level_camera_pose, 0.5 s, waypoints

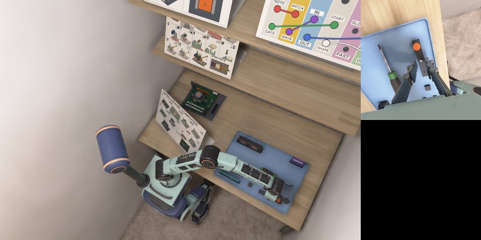R 188 1744 290, 0 100 1, -53 0 -85, 26. Base. Camera 1800, -18 89 42, 98 19 0
R547936322500600501447500415026 B500500500

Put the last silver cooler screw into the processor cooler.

R547938322500600500447500415023
